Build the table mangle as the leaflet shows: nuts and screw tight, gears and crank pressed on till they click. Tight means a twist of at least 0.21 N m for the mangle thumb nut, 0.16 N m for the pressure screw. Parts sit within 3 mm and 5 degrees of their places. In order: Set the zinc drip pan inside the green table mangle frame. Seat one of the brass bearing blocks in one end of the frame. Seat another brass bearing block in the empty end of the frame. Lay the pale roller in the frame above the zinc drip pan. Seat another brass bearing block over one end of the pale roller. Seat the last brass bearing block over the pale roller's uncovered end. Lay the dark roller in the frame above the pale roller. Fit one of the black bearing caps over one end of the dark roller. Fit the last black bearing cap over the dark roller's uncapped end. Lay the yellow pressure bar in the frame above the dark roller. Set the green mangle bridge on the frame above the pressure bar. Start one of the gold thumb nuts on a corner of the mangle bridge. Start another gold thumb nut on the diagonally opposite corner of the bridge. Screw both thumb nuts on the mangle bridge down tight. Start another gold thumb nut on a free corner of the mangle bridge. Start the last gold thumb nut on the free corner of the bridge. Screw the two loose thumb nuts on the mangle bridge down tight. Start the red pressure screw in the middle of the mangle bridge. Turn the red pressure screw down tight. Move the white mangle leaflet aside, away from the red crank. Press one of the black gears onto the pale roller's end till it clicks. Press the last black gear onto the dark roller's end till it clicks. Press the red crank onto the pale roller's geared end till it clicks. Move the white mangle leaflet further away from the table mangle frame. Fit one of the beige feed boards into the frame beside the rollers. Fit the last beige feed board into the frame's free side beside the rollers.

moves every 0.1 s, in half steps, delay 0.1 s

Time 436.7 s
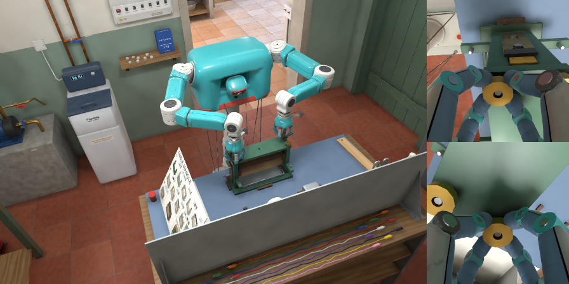C542 R503761513500600501499501400020t500483622i517500622m500517622r483500622e438708542 L564761549500600500580500440021t500517623i516500623m500483623r482500623e618712598

R498496501498620501500 L499496503498620501500t500485492i478500487m501522488r520500488
R499496503498620501500 L499496503500620500500t500488494i483500491m501518491r516500492
R499496503498620501500 L499496503499620498500t500487494i481500490m501519491r517500491
R499496503498620501500 L499496503499618498500t500486493i479500488m501521489r519500490
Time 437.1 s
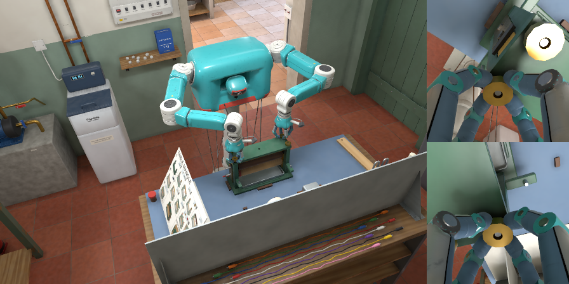C542 R503761513500600500422500437020t500483622i517500622m500517622r483500622e438708542 L564761549500600500504500400021t500517623i516500623m500483623r483500623e618712598

R499496503498620501500 L499496504500618500500t500488494i482500491m501518491r515500492
R499496503498620501500 L499498504500620500500m501517491
R499496503498620501500 L499496504500620500500t500487494i481500490m501518491r517500492
R499496503498618501500 L499496504500620500500t500485493i479500488m501521489r519500490
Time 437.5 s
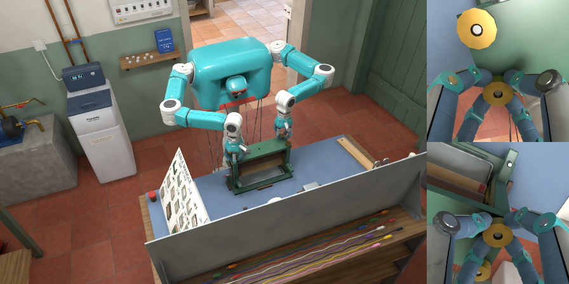C542 R503761513500600500402500521020t500484622i517500622m500517622r483500622e438708542 L564761549500600500425500434021t500517623i517500623m500483623r483500623e618711598

R499496503499618503500 L499498504500620500500t500484491i476500486m501523487r521500488
R499496503499620503500 L499498504500620500500t500483491i475500485m501524486r522500487
R499496503498620501500 L501496504500620500500m501524486
R499496503498620501500e499492498 L501496504500618500500m501524486
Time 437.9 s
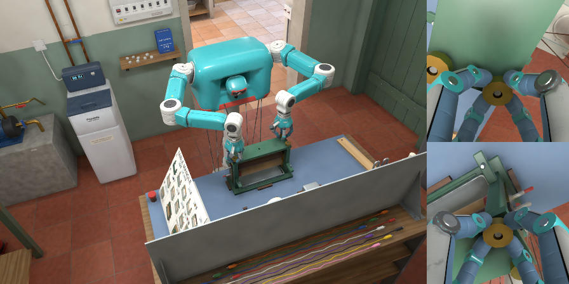C542 R503761513500600500454500589020t500484622i517500622m500517622r483500622e438708542 L564761549500600500401500516020t500516623i516500623m500483623r483500622e618710598

R499496503498620501500 L501498504499618498500m501524486
R501496502498620501500 L501496502499620498500m501524486
R501496502500620500500 L501496502500620500500m501524486
R501496502500620500500 L501496502500620500500t500486493i479500488m502521489r518500490
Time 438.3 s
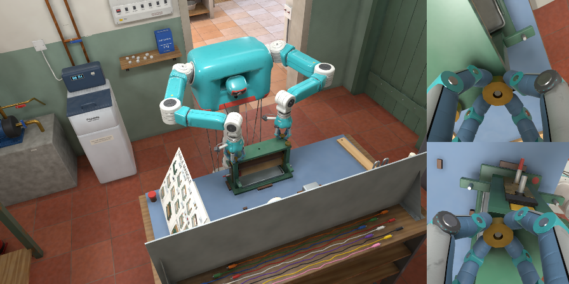C542 R503761513500600500530500596020t500484622i517500622m500517622r483500622e438706542 L564761549500600500441500581020t500516623i516500623m500483623r483500622e618710598

R501496502498618501500 L501496502500620500500t500488494i482500490m502518491r515500492
R501496502499618503500t500508496i488500494m500488494r512500494 L501496502499620498500t500494497i491500496m501509496r508500497
R501496502500620500500t500501500i499500500m500499500r501500500 L501496502499620498500t500499500i499500500m500501500r501500500
R501496502500456500500t500499500i501500500m500501500r499500500 L501498502500456500500t500501500i501500500m500499500r499500500
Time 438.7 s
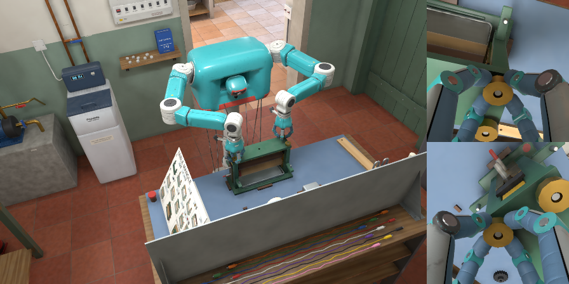C542 R503761513500600500596500528021t500483622i517500623m500517622r483500622e438706542 L564761549500600500534500594023t500518623i518500623m500482623r482500623e618709598

R499498503500404500500t500497500i502500500m500503500r497500500 Lt500502499i502500499m500499499r499500499
Rt500496499i503500499m500503499r497500499 Lt500503499i502500499m500498499r498500499
Rm500503500r497500500 Lt500505500i505500500m500495500r495500500
Ri503500500 Li505500500m500496500r496500500
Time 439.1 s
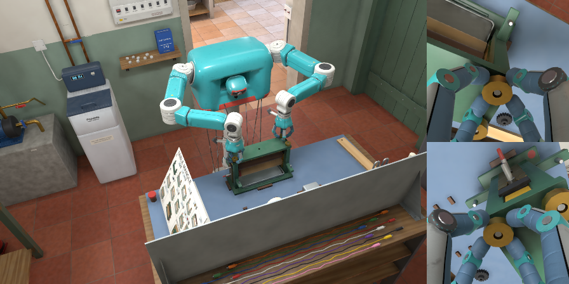C542 R503761513500600499583500556027t500479622i520500623m500520622r480500622e438706542 L564762549500600500504500600027t500520623i520500623m500480623r480500623e618709598

Rt500499500r498500500 Lm500497500
Rt500507501i497500501m500497501r503500501 Li502500500
Rt500508501 Lt500501500
Rt500503500i496500500m500496500
